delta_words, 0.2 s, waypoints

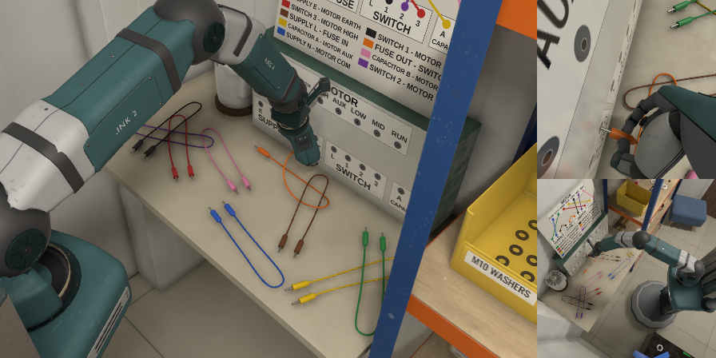R 86 850 986, -6 65 76, 37 72 -59, 1, tips 18 35 106, 20 55 108, 6 46 62. Base. Camera 1717, 1 70 72, 100 -1 0

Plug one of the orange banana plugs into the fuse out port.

R right 4 up 6 near 2 tipaway 0 close 1t502515492i501486491m500499501 B501500500
